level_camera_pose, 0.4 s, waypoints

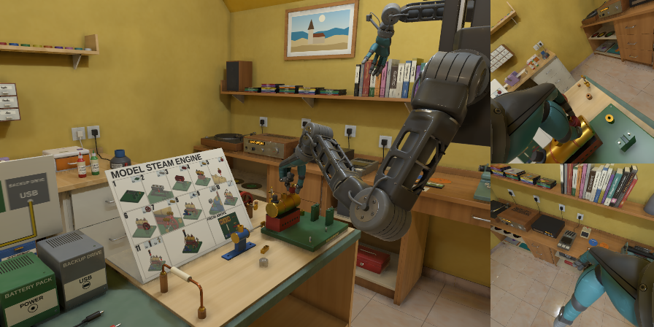R 535 -57 1550, -49 87 -2, 59 34 73, 96, tips 15 -12 123, 21 106 124, 4 106 125, -13 107 122. L 164 358 1114, 0 100 -1, 63 -1 -77, 11, tips 18 -29 125, 16 -65 125, 7 -44 70, -11 -42 62. Base. Camera 503, 0 24 97, 100 -1 0
R634486637451587498559534573096t500500500i500500500m500500500r500500500 L541590529500600499563499423011t500500500i500500500m500500500r500500500 B500500500

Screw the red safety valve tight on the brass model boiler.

L541590529500600499563499423000t495485497i503516496
